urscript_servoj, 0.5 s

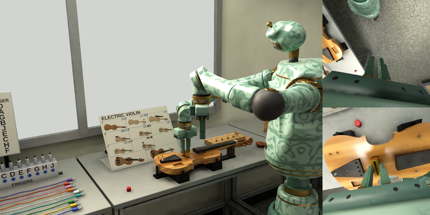R joints 82 15 -95 71 -128 94 80, 528 -69 105, 0 0 -100, -76 -65 0, 19. L joints 105 63 -88 114 140 -121 97, 420 300 314, -1 0 -100, -7 100 0, 13. Torso joints 370. Base. Camera 348 1404 684, 19 -95 -23, -98 -19 -3
servoj([1.4349, 0.2556, -1.6528, 1.2421, -2.2323, 1.6369, 1.3901]) # right
rq_move(212) # right
servoj([1.8312, 1.0938, -1.5330, 1.9853, 2.4465, -2.1169, 1.7010]) # left
rq_move(225) # left
set_torso([0.370])
set_base([0.000, 0.000, 0.0000])

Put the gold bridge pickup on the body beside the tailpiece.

servoj([1.4390, 0.2008, -1.6719, 1.1236, -2.1778, 1.6954, 1.2980]) # right
rq_move(255) # right
servoj([1.8321, 1.0932, -1.5333, 1.9864, 2.4471, -2.1172, 1.7028]) # left
set_base([0.000, 0.000, -0.0001])
